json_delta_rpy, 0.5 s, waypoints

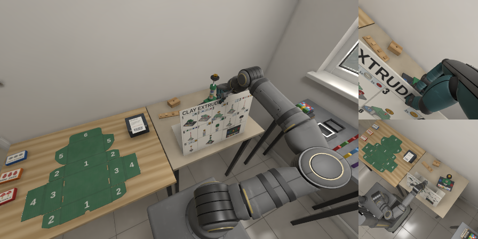R 430 -268 288, 2 0 -100, 100 -7 2, 0, tips 13 29 104, 17 40 105, 3 42 105. Base. Camera 11 126 749, 62 -27 -74, -40 -92 0

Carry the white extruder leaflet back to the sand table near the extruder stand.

{"arm": {"position": {"x": 57.9, "y": 2.2, "z": -21.4}, "rotation": {"roll": -0.7, "pitch": 9.1, "yaw": 0.0}, "thumb": {"thumb_x": 0.7, "thumb_y": 8.0, "thumb_z": -3.0}, "index": {"index_x": 0.0, "index_y": -6.6, "index_z": -3.0}, "middle": {"middle_x": 1.0, "middle_y": -3.0, "middle_z": -2.0}}, "base": {"forward": -0.1, "left": 0.0, "turn_left": 0.0}}
